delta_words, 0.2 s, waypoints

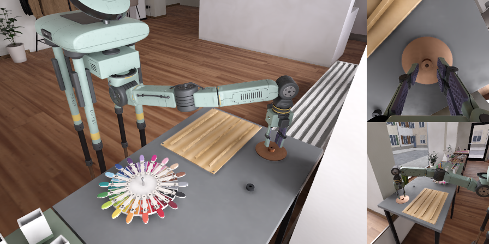R 364 649 829, 0 100 0, 98 0 18, 39. Base. Camera 690, 0 55 83, 100 1 0

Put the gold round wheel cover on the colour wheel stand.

R down 4 near 1 tipaway 0 B500500500
